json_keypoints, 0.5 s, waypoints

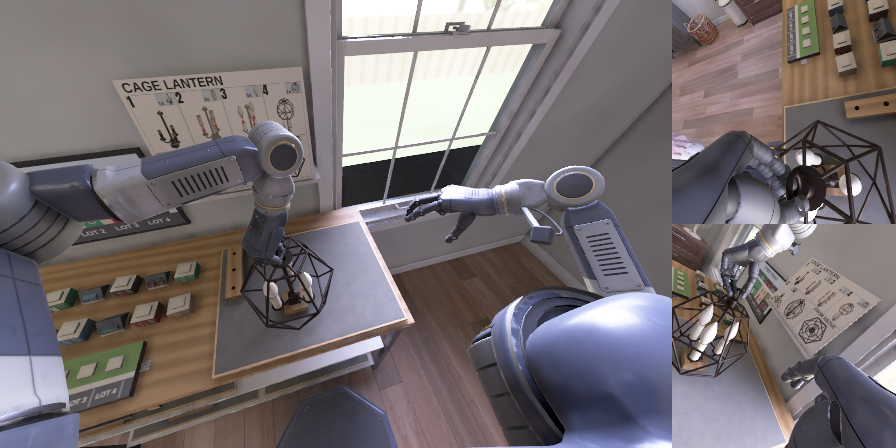R 384 -333 314, 22 27 -94, 60 72 34, 93, tips 15 -7 124, 24 101 126, 7 101 126, -10 40 66, -22 39 60. L 426 17 302, 18 -29 -94, 48 -81 34, 10, tips 25 -32 124, 22 -55 124, 6 -58 125, -10 -41 64, -21 -39 58. Base. Camera 109 -24 706, 65 -19 -74, -28 -96 0
{"right": {"points": [357.9, -365.3, 426.6, 350.3, -374.3, 294.4, 418.1, -292.4, 333.5], "thumb": [15.4, -7.1, 124.3], "index": [23.6, 101.0, 125.6], "middle": [6.7, 101.2, 125.7], "ring": [-10.2, 40.0, 65.8], "little": [-21.6, 38.7, 59.7]}, "left": {"points": [405.2, 51.6, 415.1, 433.3, 4.4, 307.3, 419.0, 28.6, 297.1], "thumb": [25.4, -31.9, 124.4], "index": [22.0, -55.2, 124.3], "middle": [6.0, -58.4, 124.9], "ring": [-9.9, -40.9, 63.6], "little": [-21.5, -39.5, 57.7]}, "base": [0.0, 0.0, 0.000]}

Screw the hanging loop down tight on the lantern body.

{"right": {"points": [358.4, -365.2, 426.7, 350.7, -374.2, 294.5, 418.6, -292.3, 333.6], "index": [23.7, 101.0, 125.6], "middle": [6.6, 101.4, 125.6], "ring": [-10.3, 40.0, 65.5], "little": [-21.4, 38.7, 59.7]}, "left": {"points": [409.3, 53.6, 414.6, 431.5, 8.6, 305.2, 423.3, 25.5, 298.4], "thumb": [19.1, -37.5, 123.5], "index": [22.9, -55.4, 124.5], "middle": [6.0, -57.7, 125.0], "ring": [-9.9, -40.9, 60.6], "little": [-20.6, -40.5, 54.7]}}
